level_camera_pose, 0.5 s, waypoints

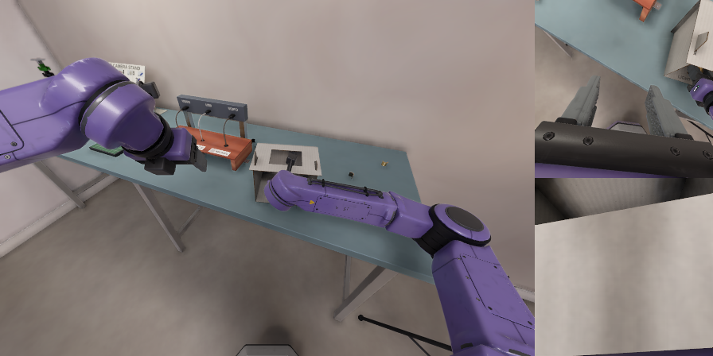R 53 449 443, 7 70 71, 100 0 -9, 32. L -179 251 325, 0 83 56, 100 0 0, 60. Base. Head 0 42. Camera 480, 0 67 74, 100 0 0
R513612361507570571600500491032 L455563331500583556600500500060 B500500500 E500500

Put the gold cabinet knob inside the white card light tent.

R513612361507570571600500491022 L455563332500583556600500500060 E500499
